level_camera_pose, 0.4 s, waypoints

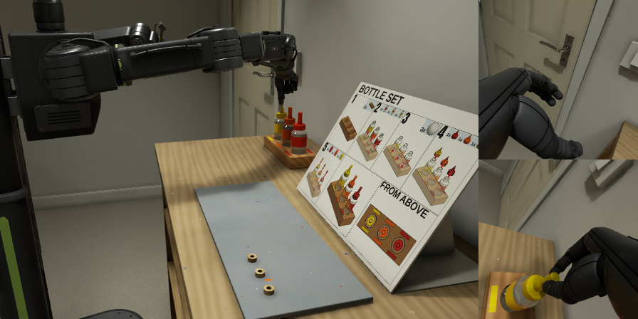R 135 244 1271, 0 100 3, 32 -3 95, 2, tips 14 28 105, 13 48 106, 6 37 56, -8 35 50, -18 34 45. L -171 154 1502, 75 61 -26, -33 0 -94, 57, tips 12 -5 104, 20 -74 105, 5 -74 105, -8 -34 55, -18 -33 50. Base. Camera 406, 0 33 94, 100 0 0
R534561568500600503532497595002t500500500i500500500m500500500r500500500l500500500 L457539625575561474467500406057t500500500i500500500m500500500r500500500l500500500 B500500500

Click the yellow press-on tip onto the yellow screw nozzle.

R534563568500600503532497595000t501507498i501493498r500499501 L457538625575561475468500405057
